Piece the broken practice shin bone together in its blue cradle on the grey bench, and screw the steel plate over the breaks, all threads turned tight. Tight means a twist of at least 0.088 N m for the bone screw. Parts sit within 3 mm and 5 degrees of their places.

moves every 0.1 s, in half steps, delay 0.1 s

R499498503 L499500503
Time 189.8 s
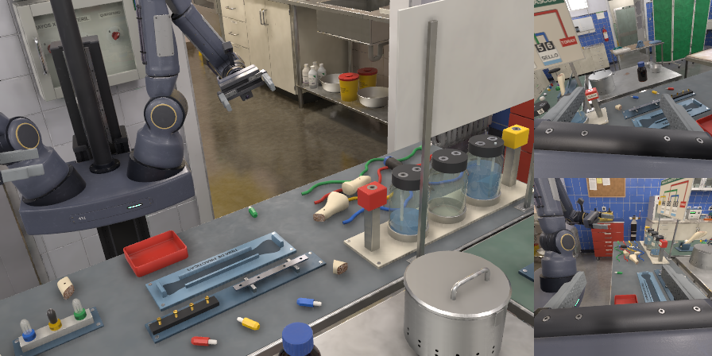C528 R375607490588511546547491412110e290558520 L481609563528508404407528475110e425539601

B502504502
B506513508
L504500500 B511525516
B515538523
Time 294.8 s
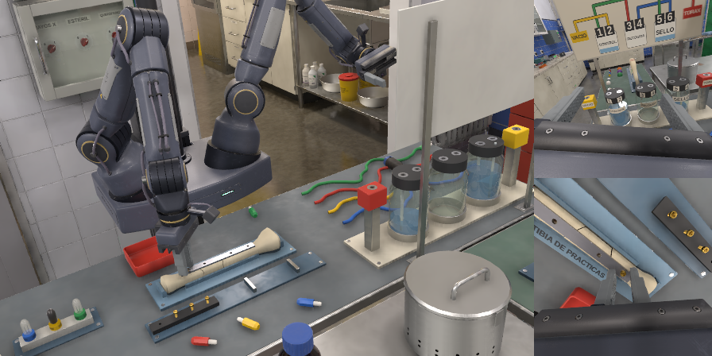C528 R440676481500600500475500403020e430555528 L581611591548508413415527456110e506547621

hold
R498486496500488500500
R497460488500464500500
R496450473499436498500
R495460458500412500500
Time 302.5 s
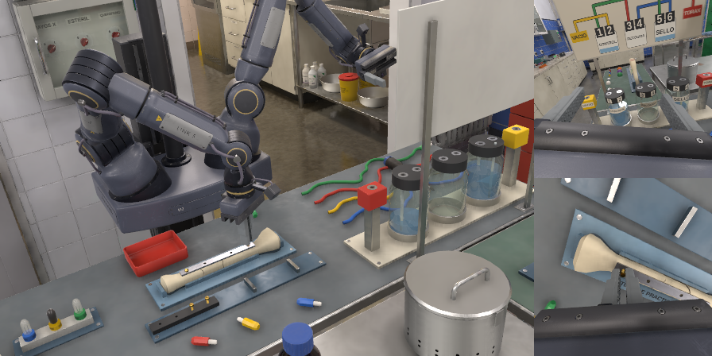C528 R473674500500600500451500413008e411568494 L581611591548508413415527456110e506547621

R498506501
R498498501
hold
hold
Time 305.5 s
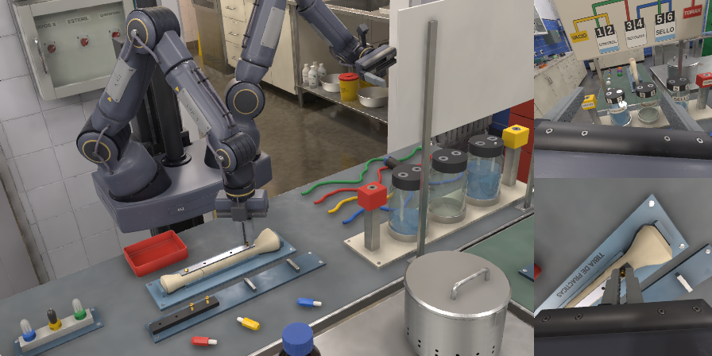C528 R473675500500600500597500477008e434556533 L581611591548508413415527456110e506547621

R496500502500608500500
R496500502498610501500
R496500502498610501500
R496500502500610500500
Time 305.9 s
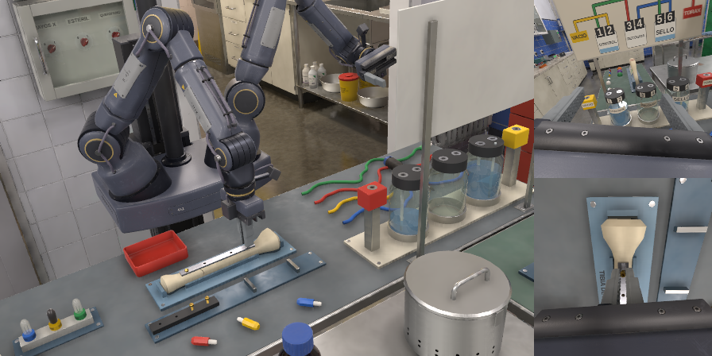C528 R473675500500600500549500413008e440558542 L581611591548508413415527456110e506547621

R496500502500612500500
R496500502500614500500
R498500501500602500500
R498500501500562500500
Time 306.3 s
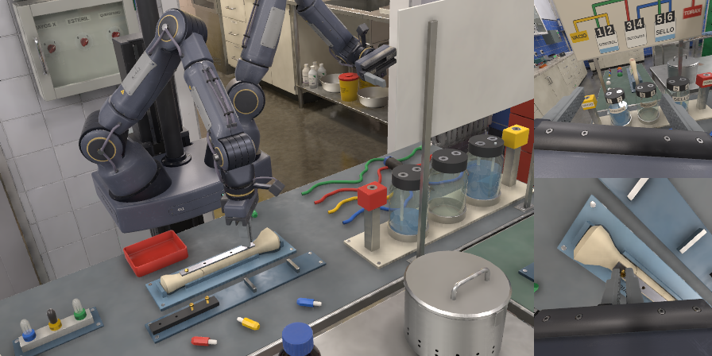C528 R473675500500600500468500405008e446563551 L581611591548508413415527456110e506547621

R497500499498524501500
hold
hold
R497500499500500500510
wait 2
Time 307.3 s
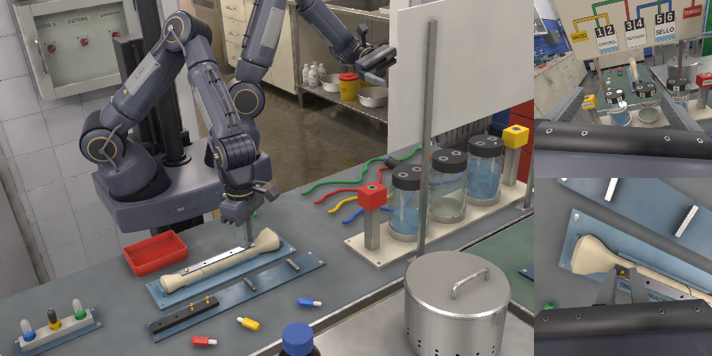C528 R473675500499600500451499413018e448565554 L581611591548508413415527456110e506547621

R498498501500452500500
R498498501500412500500
R498500501500392500500
R498498501500388500500
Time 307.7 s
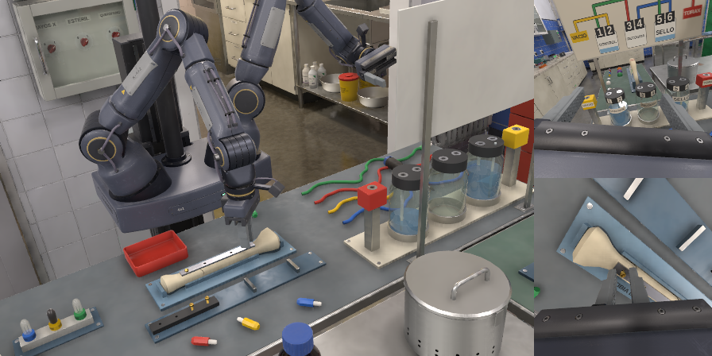C528 R473675500499600500482499402018e445563551 L581611591548508413415527456110e506547621

R498498501500388500500
R498498501500388500500
R498500501501388502500
R498498501501390502500
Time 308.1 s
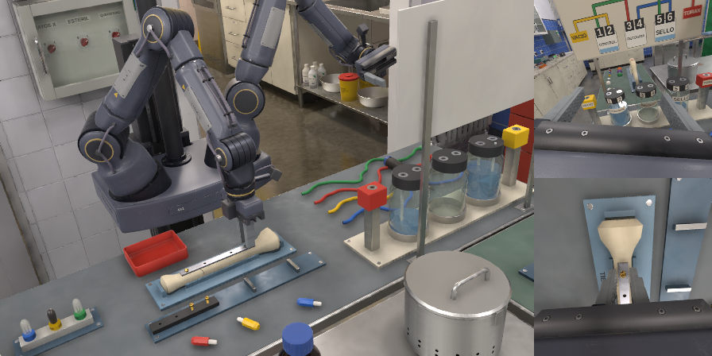C528 R473675500500600499562500422018e439558541 L581611591548508413415527456110e506547621

R498498501502388499500
R498498501502388499500e477494462
R497500499500392500500
R498498501500388500500
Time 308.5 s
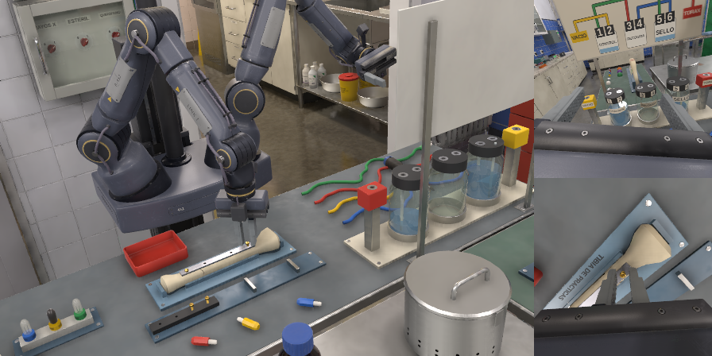C528 R473675500500600500600500493018e434556532 L580611591548508413415527456110e506547621

R496498502500390500500
R497498499500390500500
R498500501500388500500
R498500501500390500500
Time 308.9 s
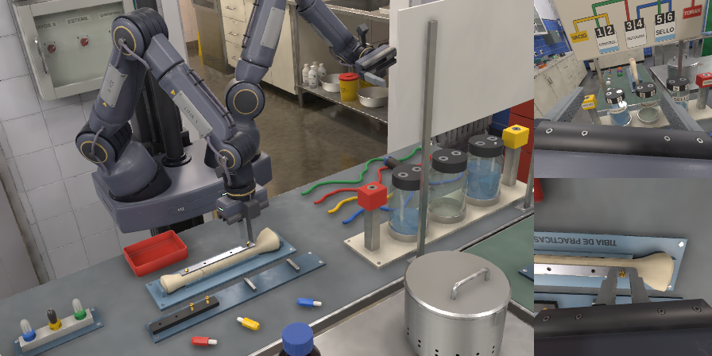C528 R473675500500600500572500570018e428556524 L581611591548508413415527456110e506547621

R498498501500388500500
R497498499500388500500
R496500500500390500500
R496500502500388500500
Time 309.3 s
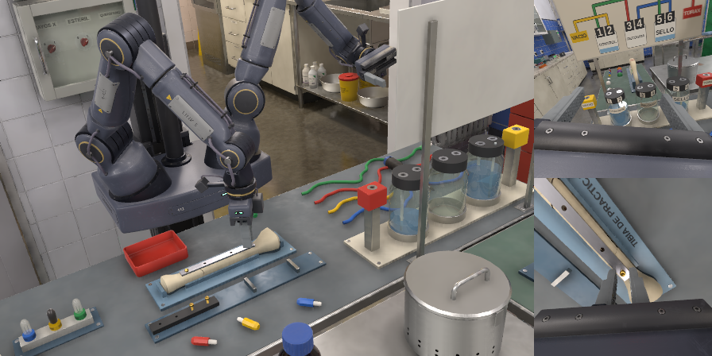C528 R473675500500600500497500600018e423557515 L581611591548508413415527456110e506547621

R498498501500388500500
R498498501500388500500
R498500501500388500500
R498500501500390500500
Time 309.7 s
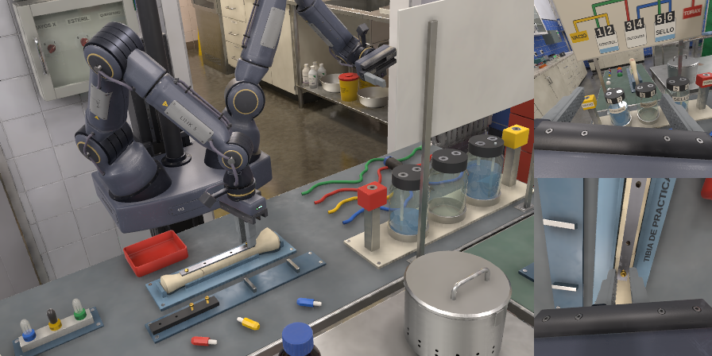C528 R473675500500600500423500564018e418560507 L581611591548508413415527456110e506547621

R498500501500388500500
R496498502500388500500
R497498499500390500500
R497498499500388500500
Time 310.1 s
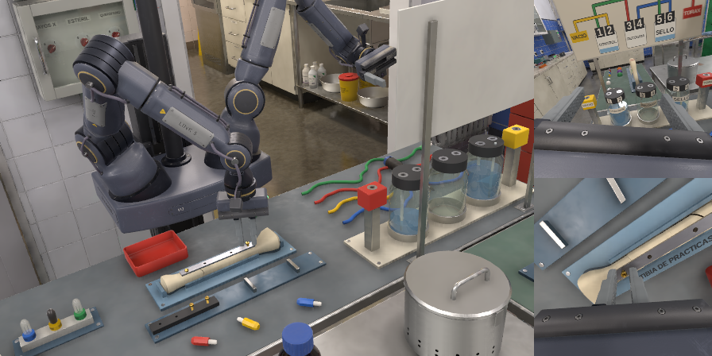C528 R473675500500600500401500486018e414564500 L581611591548508413415527456110e506547621

R498500501500390500500
R498500501500396500500
R498500501500436500500
R498498501500478500500
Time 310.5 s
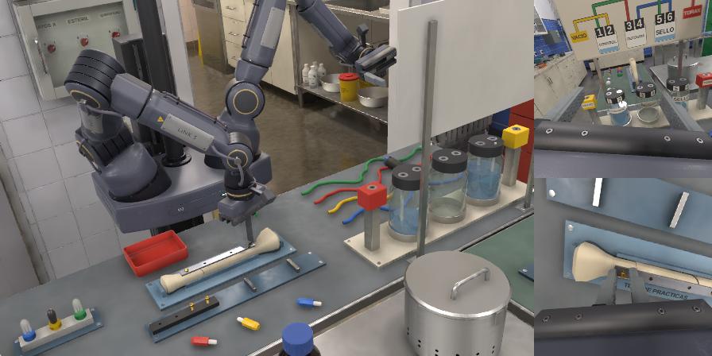C528 R473675500500600500436499424018e411569493 L581611591548508413415527456110e506547621

R496498502500496500500
hold
R497500499500500500482
R496500500
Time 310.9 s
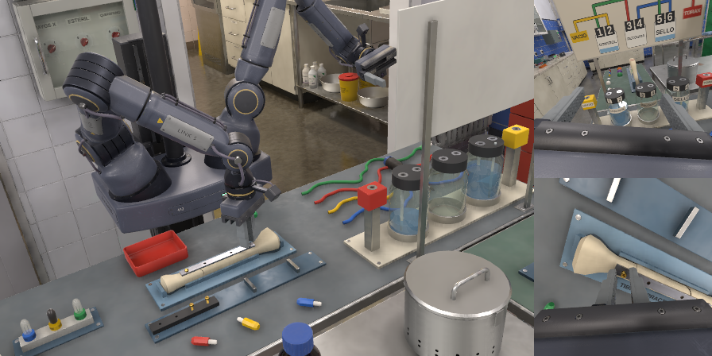C528 R473675500500600500451499413018e411570493 L581611591548508413415527456110e506547621

hold
hold
hold
hold
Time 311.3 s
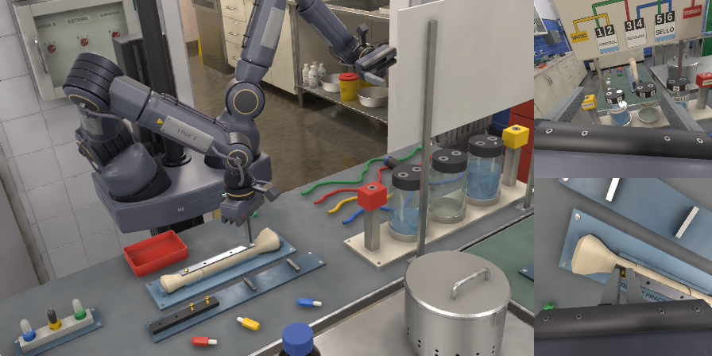C528 R473675500499600500451499413008e411570493 L581611591548508413415527456110e506547621

R498498501499508498500
R498500501499548498500e508486516
R496500500502588499500
R496500500502606499500
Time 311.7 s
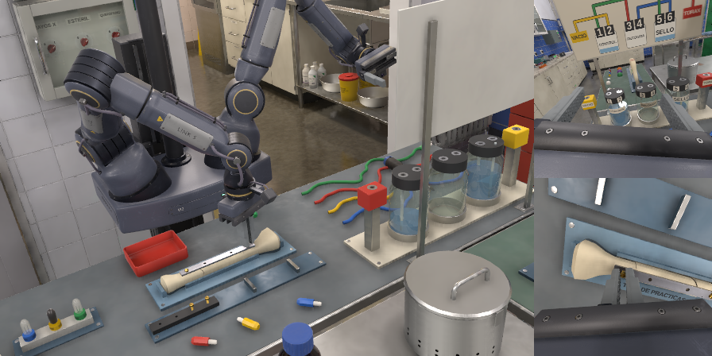C528 R473675500500600500432500427008e411568494 L580611591548508413415527456110e506547621

R496500500500612500500
R496500500500612500500
R496500500500612500500
R496500500500612500500
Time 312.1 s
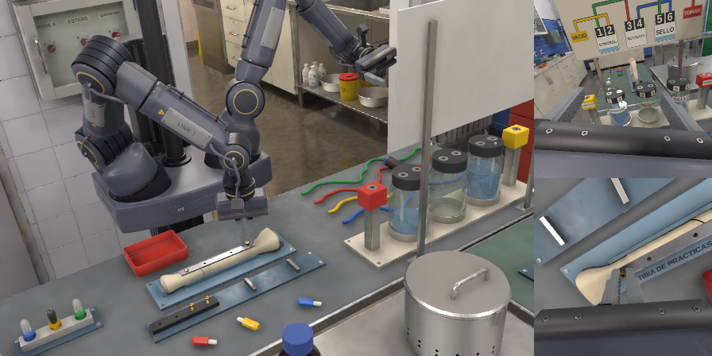C528 R473675500500600500400500501008e414564500 L581611591548508413415527456110e506547621

R496500502500612500500
R496500502500612500500
R496500502500612500500
R496500502500612500500
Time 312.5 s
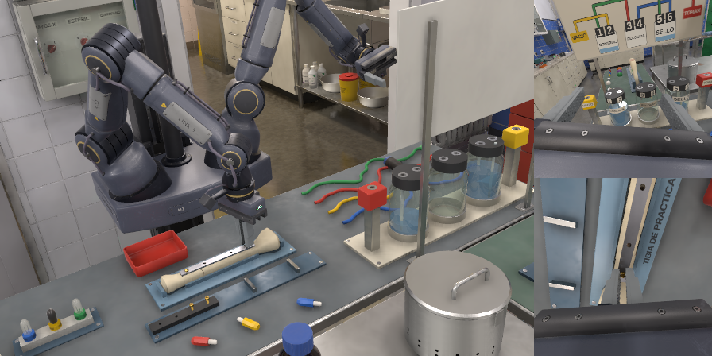C528 R473675500500600500434500575008e418560507 L581611591548508413415527456110e506547621

R496500502500612500500
R496500502500612500500e528488544
R496500502500610500500
R496500502500610500500
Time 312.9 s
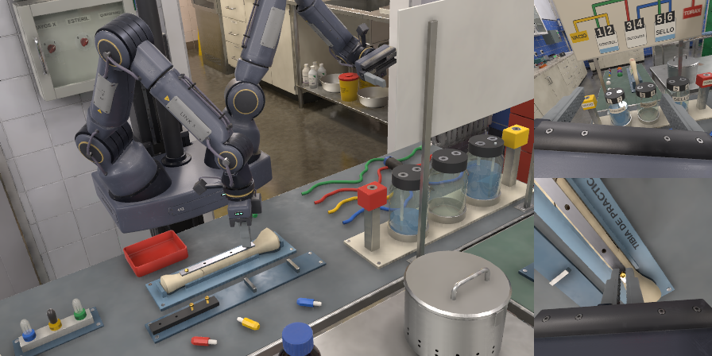C528 R473675500501600500512500599008e423557515 L581611591548508413415527456110e506547621

R496500502501610502500
R496500502501610502500
R496500502500610500500
R497500504500610500500
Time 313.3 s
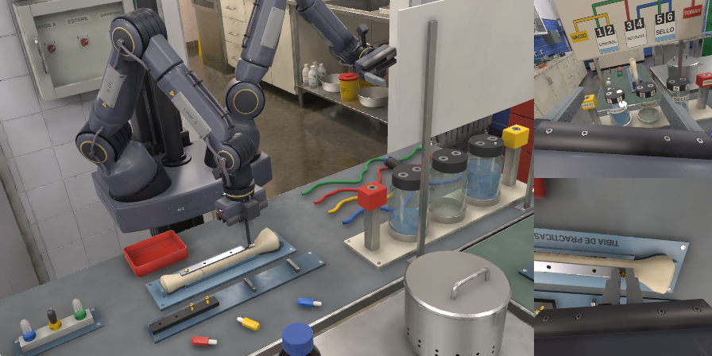C528 R473675500500600500582500557008e428556524 L581611591548508413415527456110e506547621

R499500503500612500500
R498500501500610500500
R498500501502610499500
R498500501502610499500
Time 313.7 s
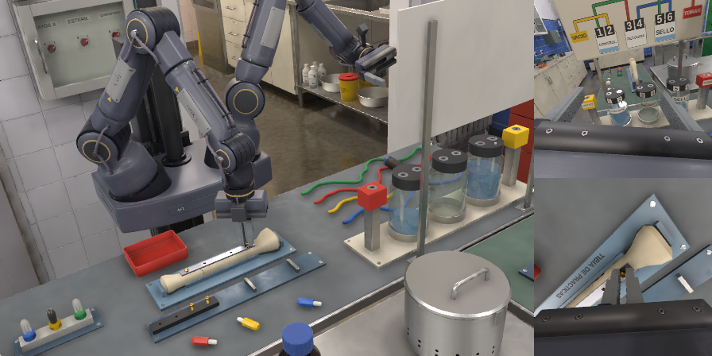C528 R473675500500600500598500478008e434556533 L581611591548508413415527456110e506547621

R498500501500612500500
R498500501500610500500
R498500501500612500500
R498500501500608500500
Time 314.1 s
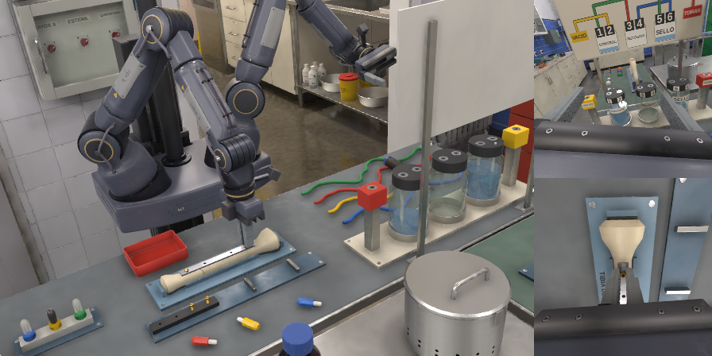C528 R473675500500600500548500412008e440558542 L581611591548508413415527456110e506547621

R498500501500610500500
R498500501500612500500
R496500500500604500500
R496500500500566500500
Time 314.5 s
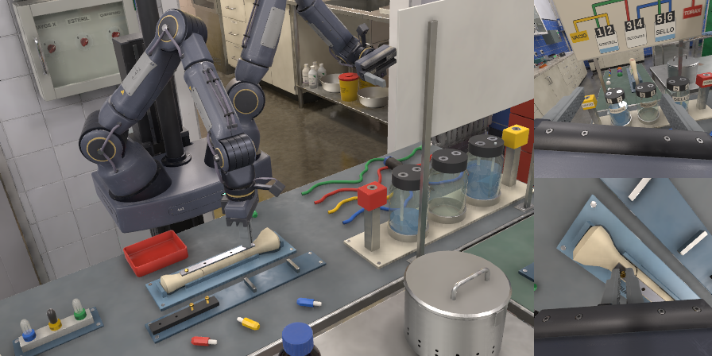C528 R473675500500600500478500402008e446563551 L581611591548508413415527456110e506547621

R497500499500524500500
hold
hold
R498500501500498500510
R498500501499498498509
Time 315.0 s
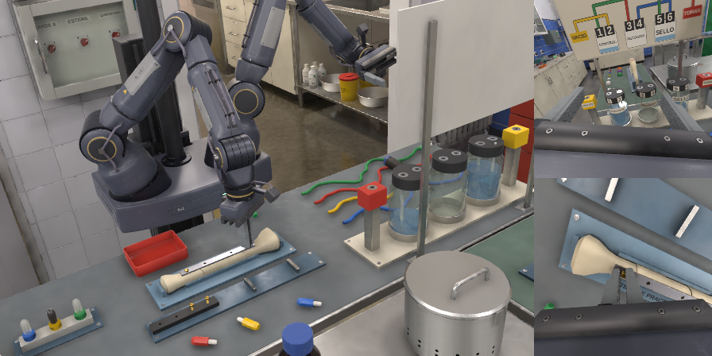C528 R473675500500600500451500413008e448565554 L580611591548508413415527456110e506547621

hold
R498500501500500500500
hold
hold
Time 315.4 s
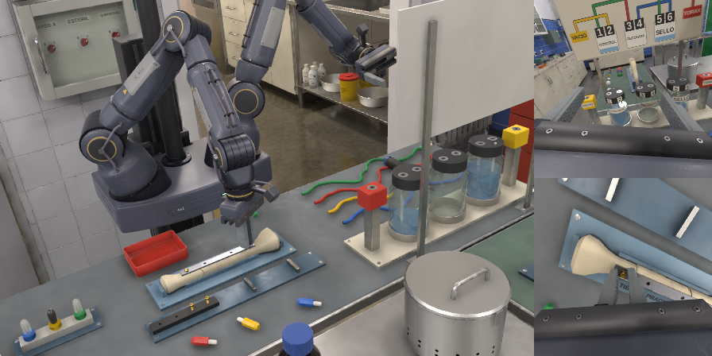C528 R473675500500600500451500413017e448565554 L581611591548508413415527456110e506547621

R496498500500492500500
R496498500500454500500
R498498501500412500500
R498498501500390500500e476480465
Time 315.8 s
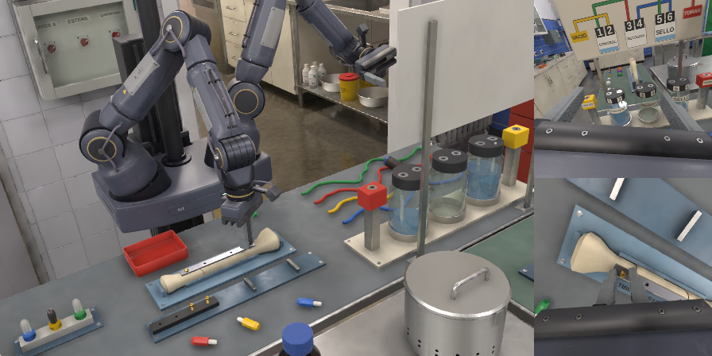C528 R473675500500600500463500407017e447564552 L581611591548508413415527456110e506547621

R498498501500390500500
R498500501500388500500
R498500501500388500500
R498498501500388500500
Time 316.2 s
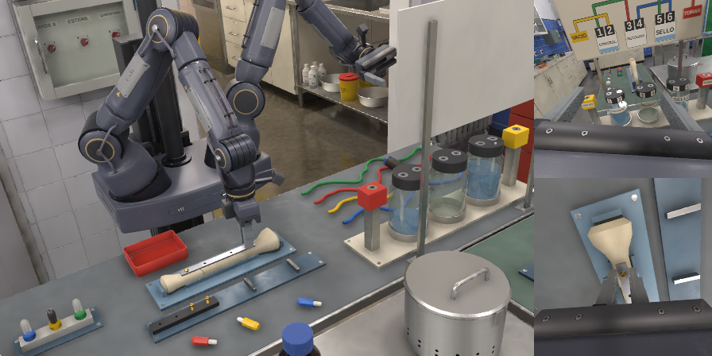C528 R473675500500600499544500410017e441560544 L581611591548508413415527456110e506547621

R498498501500388500500
R496498500500392500500
R497498499500390500500
R498498501500390500500
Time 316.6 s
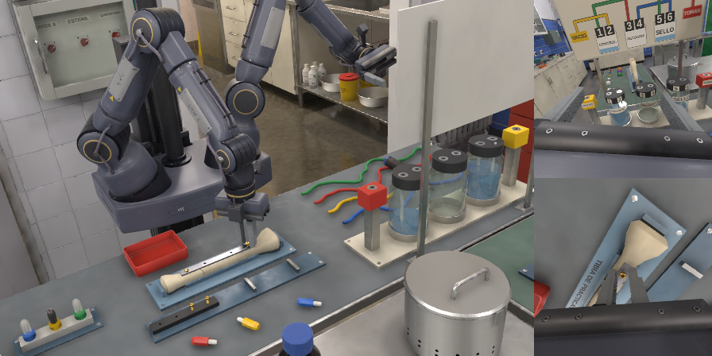C528 R473675500500600499593500463017e435557534 L581611591548508413415527456110e506547621

R498500501500390500500
R496500502500388500500
R496498502500388500500
R496498502500392500500
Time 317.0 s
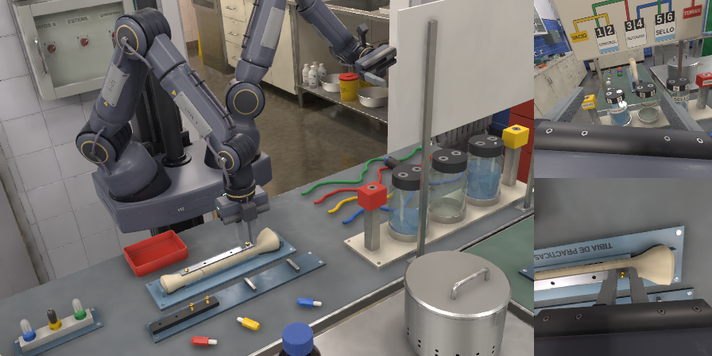C528 R473675500500600500584500554017e429556525 L581611591548508413415527456110e506547621

R498500501500388500500
R497500499500388500500
R497498499500388500500
R498498501500390500500e485508469
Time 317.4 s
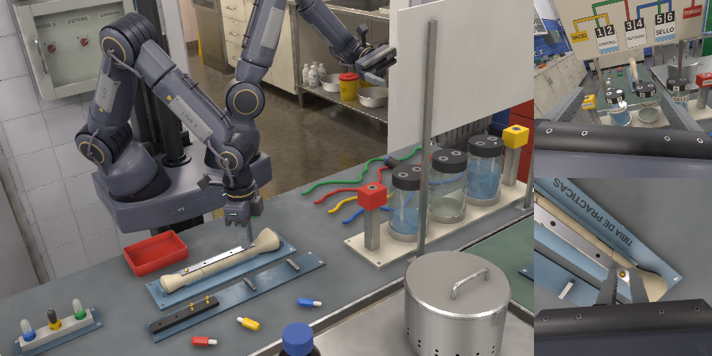C528 R473675500500600500527500596017e424557516 L581611591548508413415527456110e506547621

R498498501498390501500
R496500502498390501500
R496500502500390500500
R498500501500388500500
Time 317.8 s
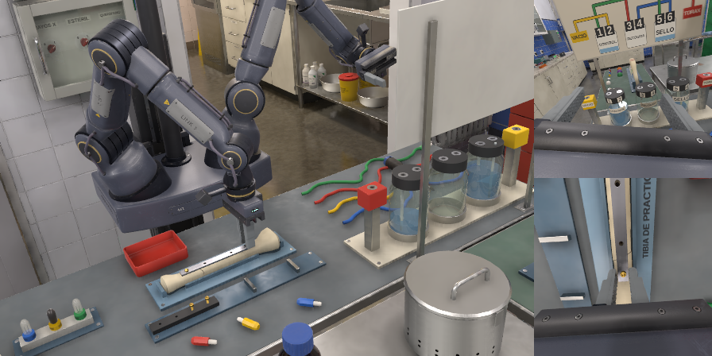C528 R473675500500600500438500579017e420559509 L581611591548508413415527456110e506547621

R498498501500390500500
R496498500500390500500
R497500499500388500500
R498500501500388500500
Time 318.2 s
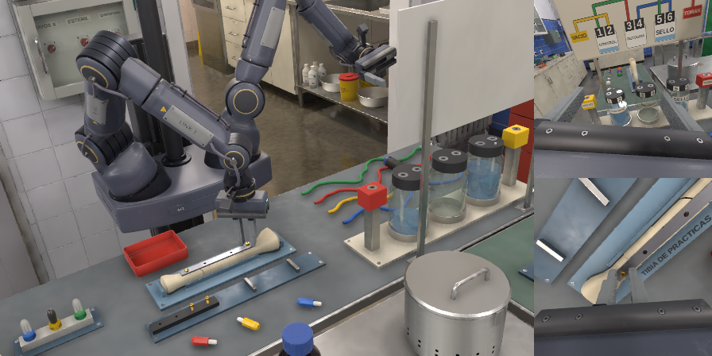C528 R473675500500600500400500508017e416563502 L581611591548508413415527456110e506547621

R498498501500388500500
R496498502500388500500
R496500502500396500500
R498500501500436500500
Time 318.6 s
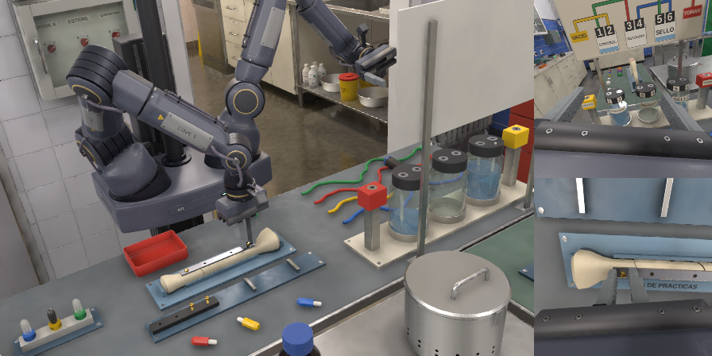C528 R473675500500600500422500438017e412568495 L581611591548508413415527456110e506547621

hold
hold
hold
R497498499499500498483
hold
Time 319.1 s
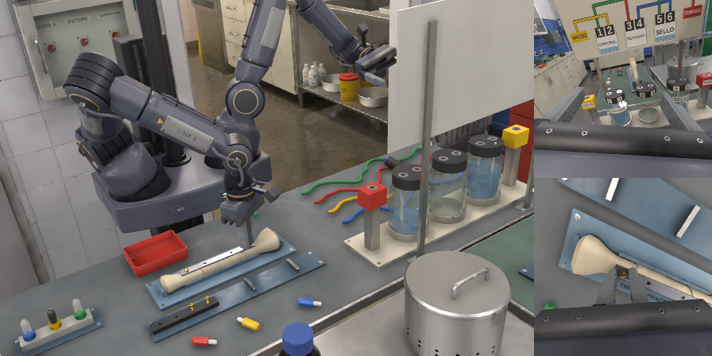C528 R473675501500600500451500413017e411570493 L581611591548508413415527456110e506547621

hold
hold
hold
hold
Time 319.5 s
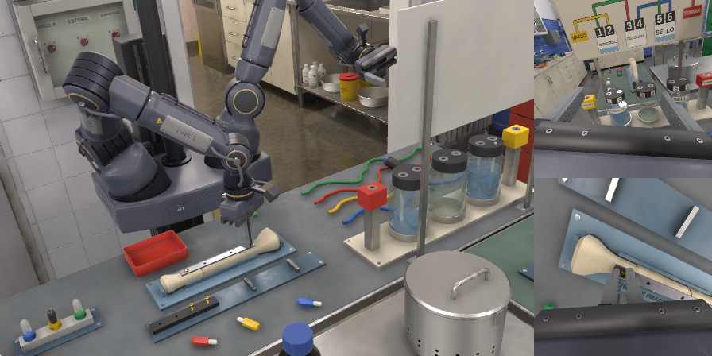C528 R473675500500600499451500413008e411569493 L581611591548508413415527456110e506547621

R496500500502526499500
R496500500502570499500
R496500502500600500500
R496500502500608500500
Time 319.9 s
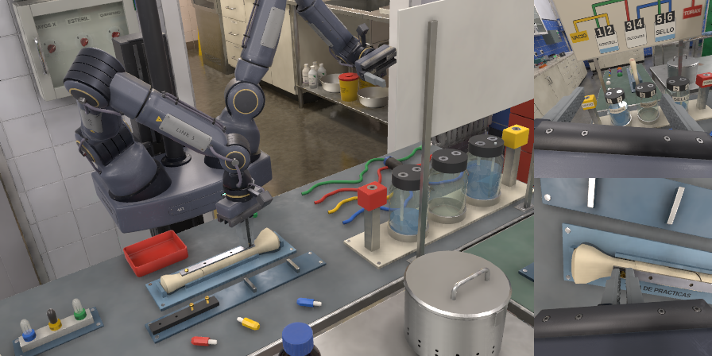C528 R473675500500600500425500434008e411568494 L581611591548508413415527456110e506547621

R498500501502612499500
R496500502502612499500
R498500501500610500500
R498500501500612500500
